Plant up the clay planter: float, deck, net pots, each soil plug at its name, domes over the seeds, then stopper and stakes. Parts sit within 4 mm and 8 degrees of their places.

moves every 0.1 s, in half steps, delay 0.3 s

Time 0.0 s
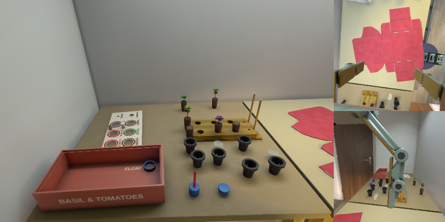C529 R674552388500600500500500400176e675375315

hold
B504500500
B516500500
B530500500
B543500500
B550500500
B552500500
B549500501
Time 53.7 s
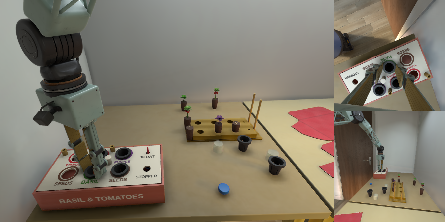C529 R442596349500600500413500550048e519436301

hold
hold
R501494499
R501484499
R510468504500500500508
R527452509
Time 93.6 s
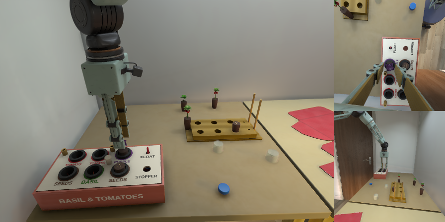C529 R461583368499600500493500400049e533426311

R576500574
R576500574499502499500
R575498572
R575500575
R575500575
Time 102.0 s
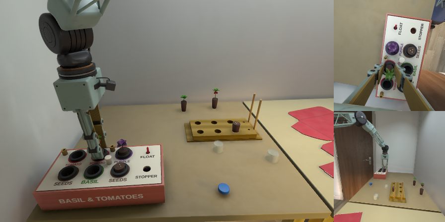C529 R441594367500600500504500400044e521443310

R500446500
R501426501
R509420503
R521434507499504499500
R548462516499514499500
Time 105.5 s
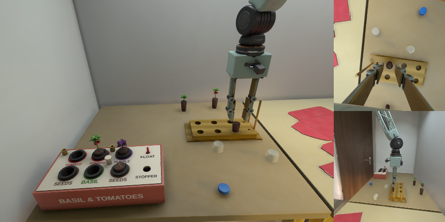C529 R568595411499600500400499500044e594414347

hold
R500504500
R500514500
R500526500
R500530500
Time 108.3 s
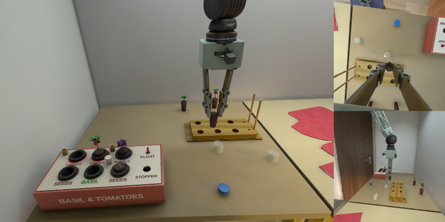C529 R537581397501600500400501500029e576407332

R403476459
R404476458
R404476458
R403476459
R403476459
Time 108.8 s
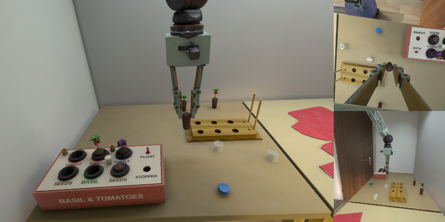C529 R510575386501600500400501500029e562406321

R403476456
R403478459
R403478459
R404476458
R404476458
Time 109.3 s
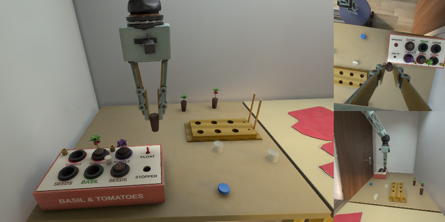C529 R484568374501600500400501500029e549408311

R402478458500500503500
R402482458
R402490458
R403498459
R406514459
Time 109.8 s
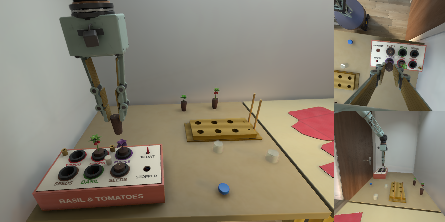C529 R458561363501600500400501500029e537414303

R412530462
R427552469
R446568478
R470566488
R487554496
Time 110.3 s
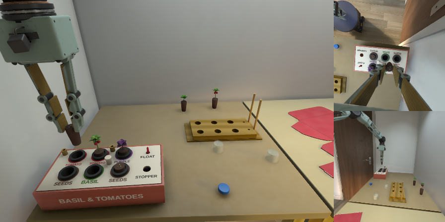C529 R432562352502600500400502500029e522427296

R497536500
R500522500
R500512500
R500508500
hold
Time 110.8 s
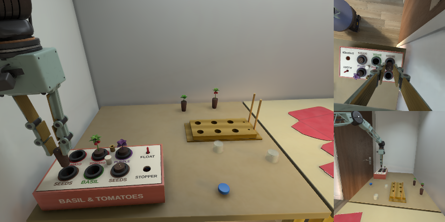C529 R424577348501600500400501500029e514439296

hold
hold
hold
R500510503
R500522503
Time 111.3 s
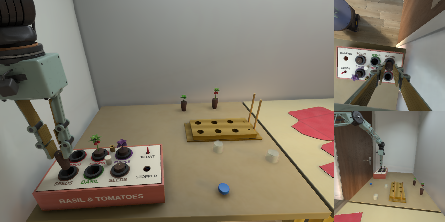C529 R423579348500600500400500500029e514439296

R500542500
R500552500
R500552500
R500546500
R500532500
R500520500
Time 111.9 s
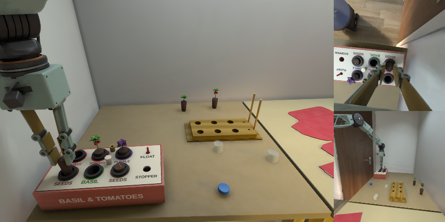C529 R423587348500600500400500500029e513444298

hold
hold
hold
R500502500500500500510
hold
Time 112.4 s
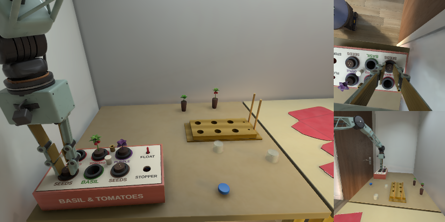C529 R423595348500600500400500500029e511448299

hold
hold
R500498500
R500488500
R501472501
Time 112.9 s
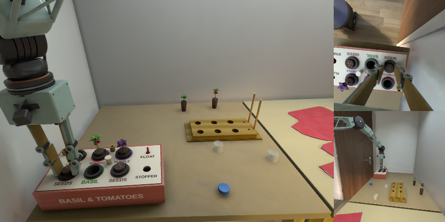C529 R424595348500600500400500500039e511448299

R507448507
R513430515500500500513
R525422532
R538430550
R551448568
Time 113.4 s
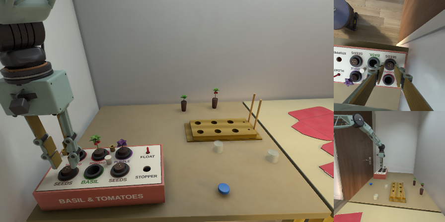C529 R424587349500600500400500500039e513444298

R559464577
R564482581
R565494582
R565504585
R565510585
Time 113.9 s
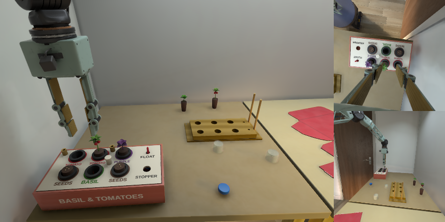C529 R437572366499600500400499500052e523433305

R567512584
R567512584
R565512585
R564514584
R564514584
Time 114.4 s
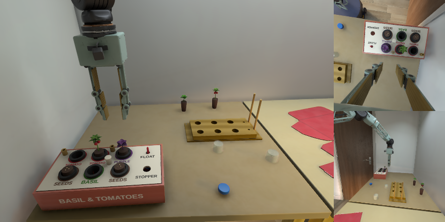C529 R455573389499600499400499500052e533434318

R567512584
R565512585
R564514584
R565514585
R567512584
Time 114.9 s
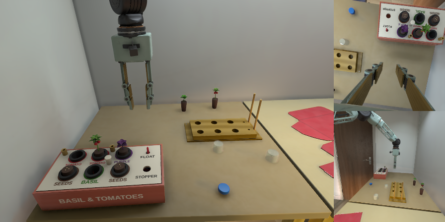C529 R473577412499600499400499500052e543439332

R565514582
R564514584
R567514584
R565514585
R564514584
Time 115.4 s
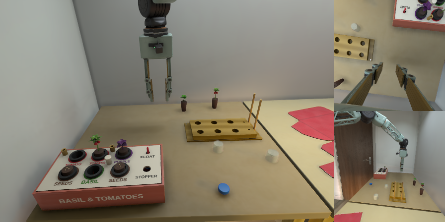C529 R491580435500600499400500500052e553448346

R564514584
R562514579
R558512575
R548514563
R533514546
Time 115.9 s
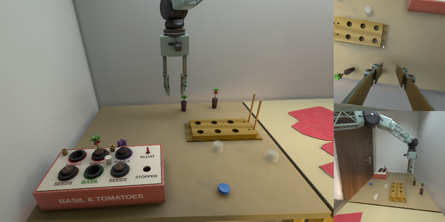C529 R509584457500600499400500500052e564463359

R520516528
R509516514
R501512504
R500506503
R499502501
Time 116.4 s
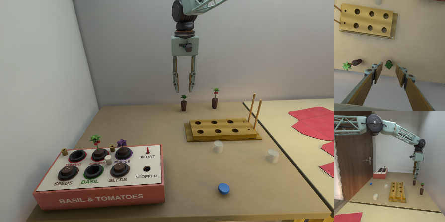C529 R519588470499600499400499500052e571479367

hold
hold
hold
R499508499500504500500
R499518499500508500500
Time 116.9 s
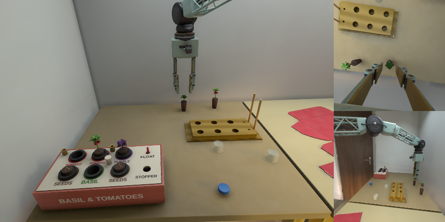C529 R519589471500600500400500500052e571480367

R499534499500516500500
R500544497500522500500
R501548499500520500500
R500544500500514500500
R499532501500508500500
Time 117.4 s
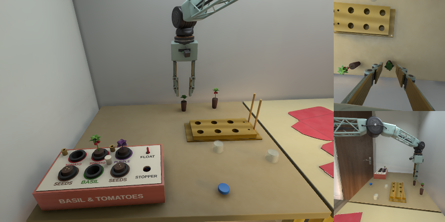C529 R519594470500600500400500509052e570482367

R499522501500502500479
R500512500
R500506500
hold
hold
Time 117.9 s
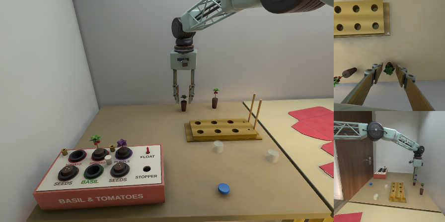C529 R519603470500600499402500518052e570490368

hold
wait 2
R500488500
R497474494
R490456476
R481448457
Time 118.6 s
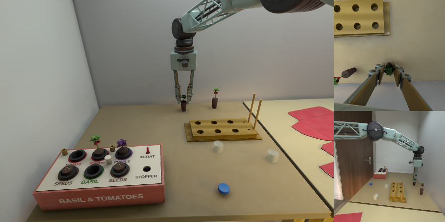C529 R519603470500600499402500518034e570490368

R470450433
R462460416
R456466407
R456466407499500499500
R456468407
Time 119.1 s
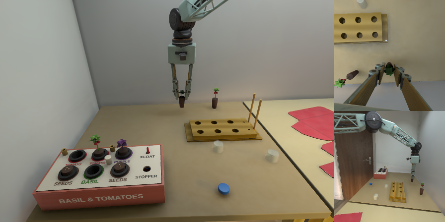C529 R515593462500600500402500518034e567470363

R455468409
R453468410
R453468410
R450468410
R450468410
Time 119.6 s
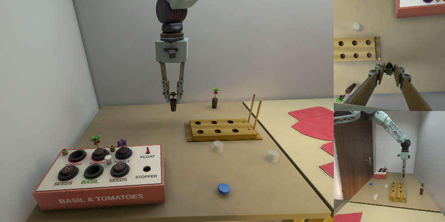C529 R503584436500600502402499518034e560444348

R448468413
R446470415
R446470415
R445470413
R443470415
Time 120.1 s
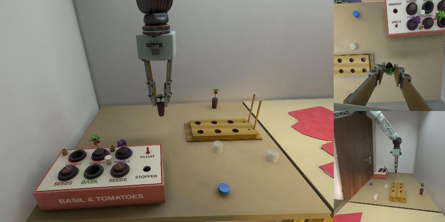C529 R489576412500600501402500518034e553428333

R441470418
R439470419
R439468419
R438468421
R435472421
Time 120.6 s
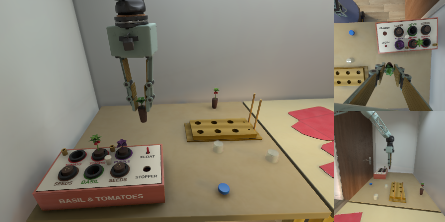C529 R474568388500600501402500518034e545419318

R432480421
R432488421
R436506425
R442528433
R455554448
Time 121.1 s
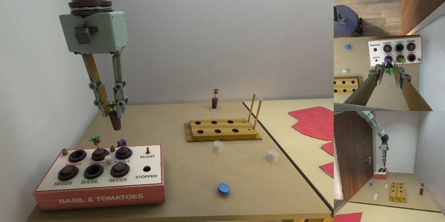C529 R457560366500600501402500518034e537415304

R470568465
R484566482
R494552492
R499532499
R500520500
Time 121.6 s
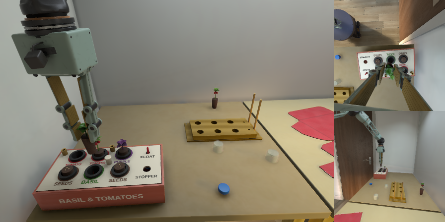C529 R443569350501600500402501518034e526421297

R500512500
R500508500
hold
hold
hold
